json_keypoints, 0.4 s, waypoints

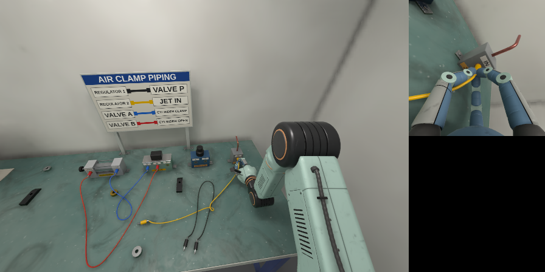R 602 -66 901, 97 0 -25, 12 -87 48, 2, tips 0 -9 147, 7 4 146, -9 3 147. Base. Head -7 38. Camera 54 199 1522, 79 -10 -61, -13 -99 0
{"arm": {"points": [486.1, -65.7, 930.4, 601.1, -56.1, 895.8, 603.8, -75.2, 906.2], "thumb": [0.0, -9.5, 147.1], "index": [6.5, 3.8, 145.6], "middle": [-9.3, 3.2, 146.6]}, "base": [0.0, 0.0, 0.000], "head": [-0.129, 0.655]}

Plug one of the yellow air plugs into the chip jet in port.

{"arm": {"points": [505.2, -66.3, 928.0, 620.1, -57.4, 893.1, 622.6, -74.9, 902.7], "thumb": [0.0, 2.6, 140.4], "index": [-7.8, -4.2, 137.3], "middle": [5.3, -3.3, 137.5]}, "base": [0.2, 0.0, 0.000]}
